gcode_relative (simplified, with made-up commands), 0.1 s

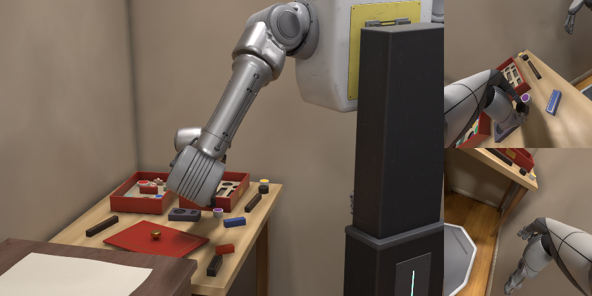R 223 -245 766, -12 -6 -99, 93 35 -13, 104, tips 9 -10 133, 25 112 135, 7 113 135, -11 113 131. L 351 257 875, 2 -3 -100, -70 71 -3, 13, tips 15 -26 134, 17 -63 135, 7 -48 68, -11 -47 60. Base. Camera -1107 1040 1519, 83 -47 -29, -50 -87 -2

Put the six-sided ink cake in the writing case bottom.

T2 G91 G1 X14.4 Y-16.1 Z1.4 A0.0 B0.0 C0.0 S0.0
